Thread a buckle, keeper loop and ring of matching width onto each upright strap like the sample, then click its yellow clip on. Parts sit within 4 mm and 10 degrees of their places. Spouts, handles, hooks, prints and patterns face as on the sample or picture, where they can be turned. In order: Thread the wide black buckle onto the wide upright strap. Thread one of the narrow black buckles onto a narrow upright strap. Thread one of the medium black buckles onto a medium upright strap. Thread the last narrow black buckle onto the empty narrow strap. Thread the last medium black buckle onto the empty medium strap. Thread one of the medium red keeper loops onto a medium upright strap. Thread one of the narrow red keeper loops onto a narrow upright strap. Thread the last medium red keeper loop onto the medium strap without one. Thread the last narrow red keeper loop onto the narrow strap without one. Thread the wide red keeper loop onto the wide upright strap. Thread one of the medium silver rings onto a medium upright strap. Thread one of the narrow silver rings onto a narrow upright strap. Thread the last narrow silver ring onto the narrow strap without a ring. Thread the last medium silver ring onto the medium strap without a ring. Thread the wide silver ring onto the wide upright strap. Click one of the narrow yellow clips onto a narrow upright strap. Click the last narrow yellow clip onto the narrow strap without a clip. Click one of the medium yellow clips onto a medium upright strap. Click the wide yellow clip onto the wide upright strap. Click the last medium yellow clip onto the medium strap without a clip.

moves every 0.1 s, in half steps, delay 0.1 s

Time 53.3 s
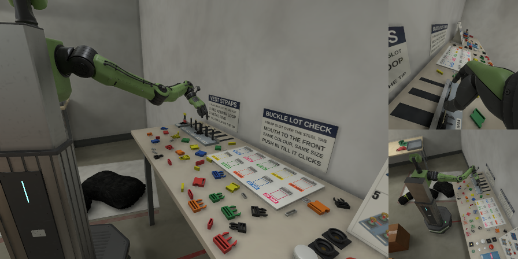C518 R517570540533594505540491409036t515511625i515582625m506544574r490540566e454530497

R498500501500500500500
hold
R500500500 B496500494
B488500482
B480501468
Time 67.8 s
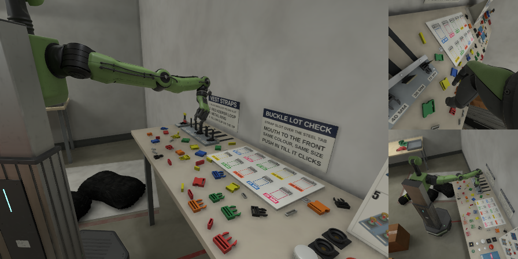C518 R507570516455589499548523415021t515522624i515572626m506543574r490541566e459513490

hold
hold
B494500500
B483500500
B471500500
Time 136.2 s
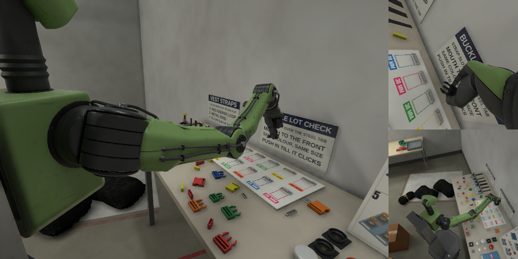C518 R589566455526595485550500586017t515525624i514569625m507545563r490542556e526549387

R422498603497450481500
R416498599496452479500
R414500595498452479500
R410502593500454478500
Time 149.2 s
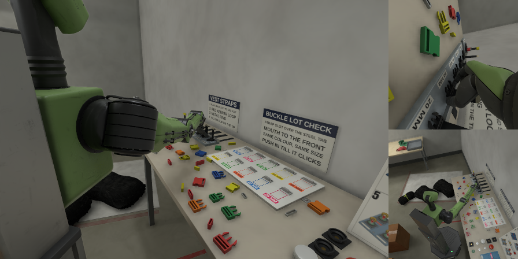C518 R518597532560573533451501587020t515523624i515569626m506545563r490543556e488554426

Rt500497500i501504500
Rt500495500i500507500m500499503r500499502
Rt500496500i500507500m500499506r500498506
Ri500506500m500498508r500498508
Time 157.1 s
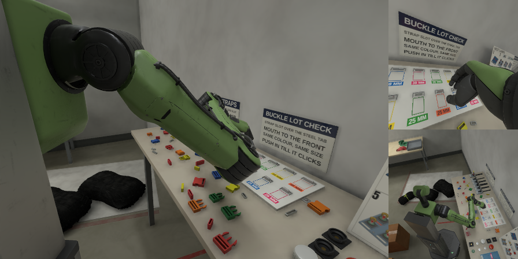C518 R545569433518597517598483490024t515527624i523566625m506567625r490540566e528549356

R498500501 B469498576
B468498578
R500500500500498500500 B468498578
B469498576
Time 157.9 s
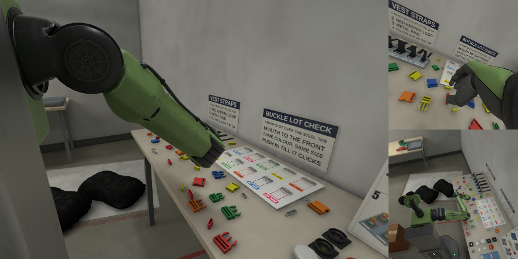C518 R491569450509597524592483535024t515527624i523566625m506567625r490540566e509549374

B481499544
R500500500 B485499535
B489499526
B493499516
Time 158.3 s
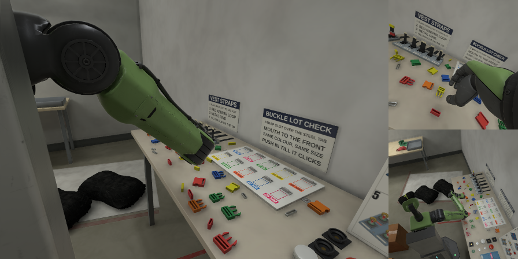C518 R475569450506597525587483547024t515527624i523566625m506567625r490540566e503549378

R501500502
hold
R500502500
hold
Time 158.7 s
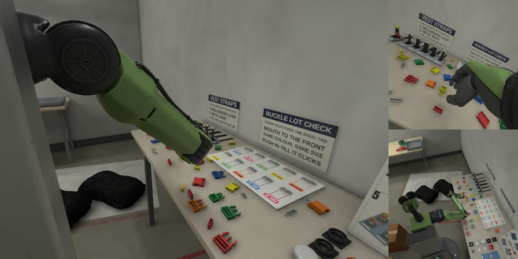C518 R474569450506597525586483548024t515527624i523566625m506567625r490540566e501549378

hold
R500502500 B500500500
R500512500498500501500
R500524500494502501500
R499532503487506502500
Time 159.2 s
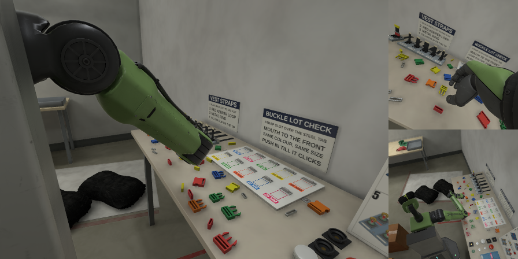C518 R473570450505597524586483548024t515527624i523566625m506567625r490540566e501549378

R500538504481510503500
R499546507476510501500
R499556507474508502500
R500560504479506504500
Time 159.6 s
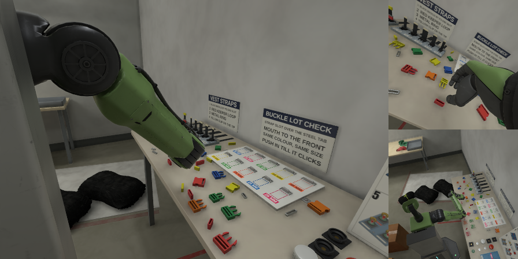C518 R474579451505599510589491545024t515527624i523566625m506567625r490540566e495553379

R501558502488506504500
R502544499
R500530500501500502500
R500516500
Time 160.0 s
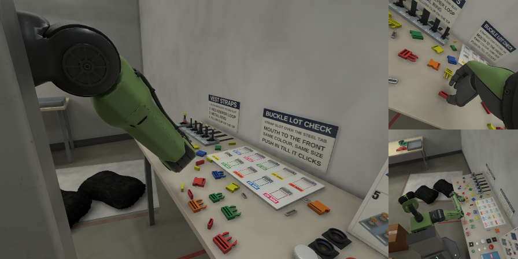C518 R474591451502600499591498541024t515527624i523566625m506567625r490540566e489556379

hold
R500500500500500500500
hold
hold
R500508500
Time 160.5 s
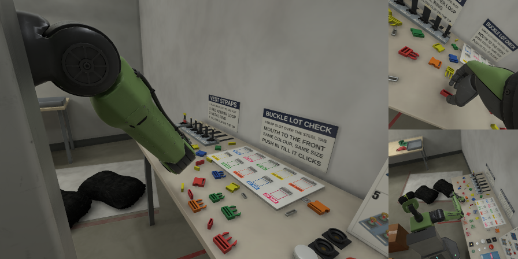C518 R474593451502600500591499542024t515527624i523566625m506567625r490540566e489557378

R500518500501498502500
R500522500
R499522498
R499520498501500502500
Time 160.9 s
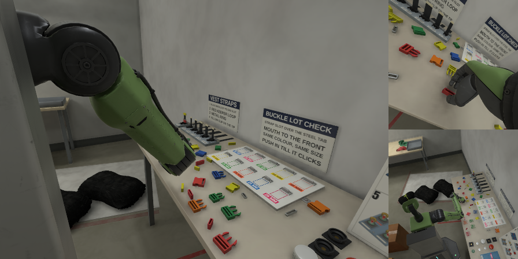C518 R474597451501600500590499543024t515527624i523566625m506567625r490540566e489557377

R500516500
hold
hold
hold
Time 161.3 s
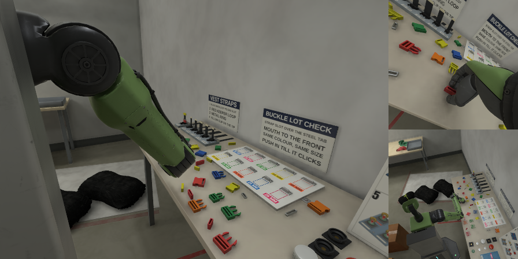C518 R474600451500600500590500543024t515527624i523566625m506567625r490540566e489558376

Rt500506500i500496500m500495500
hold
Ri500496500m500495500
Rt500505500i500496500m500494500
Rt500504500i500496500m500495500
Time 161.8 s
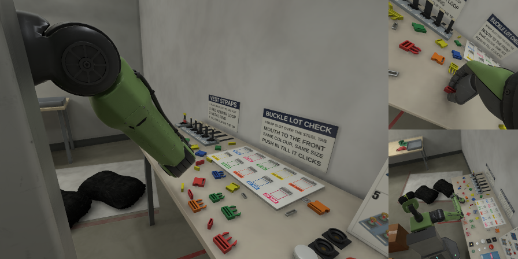C518 R474600451500600500590500543014t515533624i523562625m506561626r490540566e489558376

Rt500504500i500496500m500494500
Rt500505500i500495500m500494500
Rt500500499i500495500m500499500
Rt500503499i500499500m500498499
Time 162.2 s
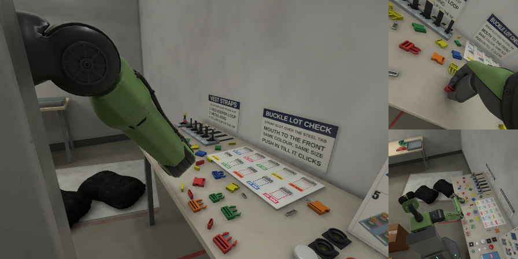C518 R474600451500600500590500543007t515535625i524558626m506556626r490540566e489558376

Rt501509497i499498499m500496497r500500498
Rt502515495i499497498m500493496r500500497
Rt502516494i499494497m499493496
Rt502515495m499493497r500500497
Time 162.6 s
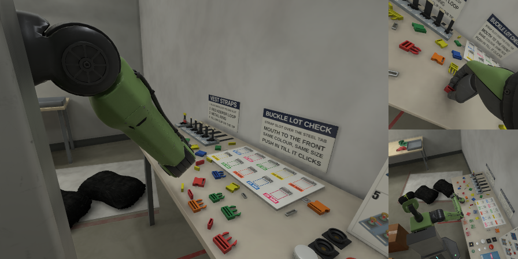C518 R474600451500600500590500543005t515537624i523558625m507556625r490540564e489558376

Rm499492497r500500497
hold
Rr500500497
hold
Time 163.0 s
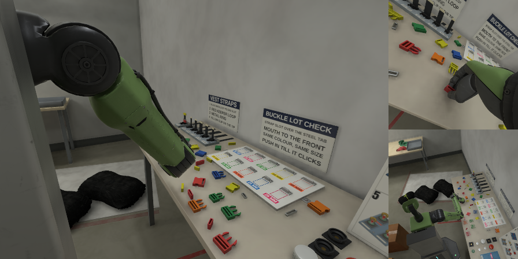C518 R474600451500600500590500543005t515537624i524558625m506556626r490540561e489558376

R498490501t501514495r500501497
R498472501499500498500
R497446508500496496500
R497420520502494495500m500492496r500501498
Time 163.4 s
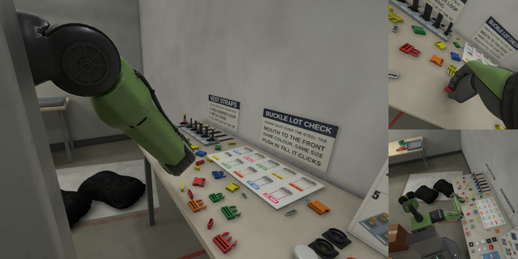C518 R474596451501600500590499543005t515537624i524558625m506556626r490541558e489557377

R496410545504486495500
R496416576512472496500
R500432601514464497500r499501499
R504448617507464496500
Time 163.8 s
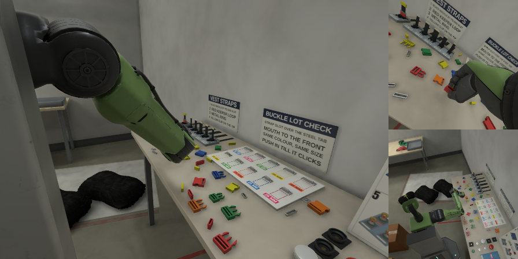C518 R473577464504600506582493556005t515537624i524557625m507556626r490542556e489551385

R504462619500462496500
R502474614495462496500
R497486591494466496500
R496492563496474497500
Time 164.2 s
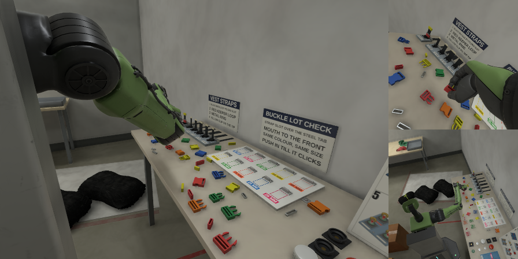C518 R474570489504600506564493577005t515537624i524557625m507556626r489543555e480542397

R495498534499484498500
R497500513
R499500503500498500500
R500500500
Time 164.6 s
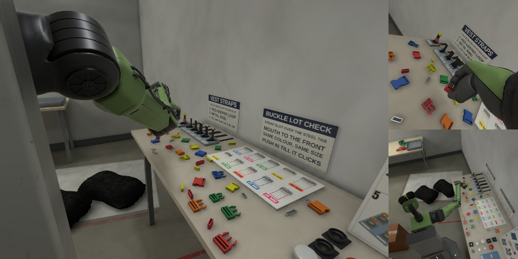C518 R473569496505600504555494583005t515537624i524557625m507556626r489543555e475537402

hold
B502500499
B508500496
B518500491
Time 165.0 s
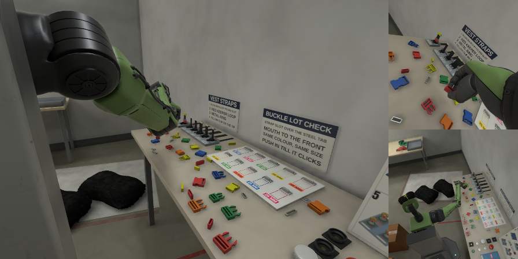C518 R473569496505600504555494583005t515537624i524557625m507556626r489543555e475537402

B527500486
B535499482
B543499477
B550499475
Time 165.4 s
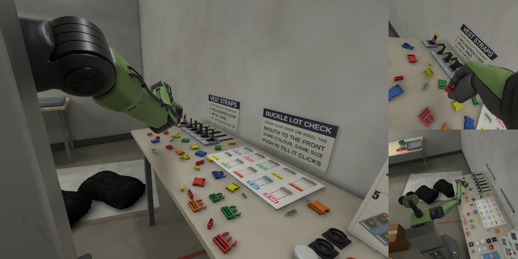C518 R476569504505600504560494580005t515537624i524557625m507556626r489543555e473537409

R501502502 B556499472
B561498468
B564498466
R502500499500500500500 B566498466
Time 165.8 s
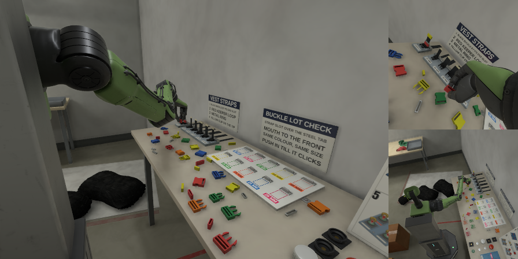C518 R482569521506600504567494574005t515537624i524557625m507556626r489543555e470537426

B568498465
B568498464
B567498465
B564498466
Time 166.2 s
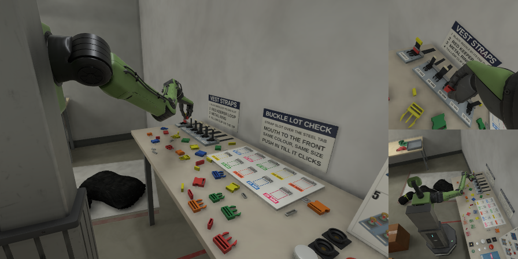C518 R490569540506600503574494567005t515537624i524557625m507556626r489543555e469537446

B560498468
B554498471
B548498475
R499498498 B542499480
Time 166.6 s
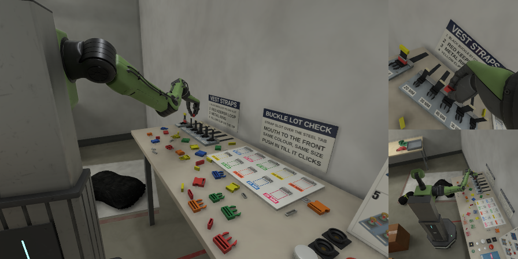C518 R500569555506600502581494559005t515537624i524557625m507556626r489543555e470537464

B534499484
R497498499 B525499487
B516499492
B508499497
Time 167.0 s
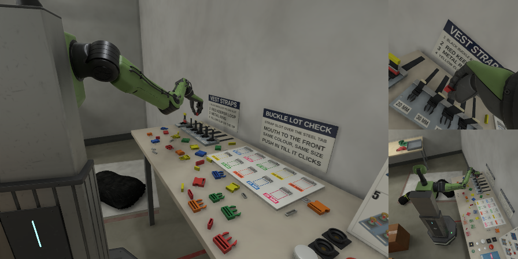C518 R505569563506600502583494555005t515537624i524557625m507556626r489543555e471537475

hold
hold
hold
hold
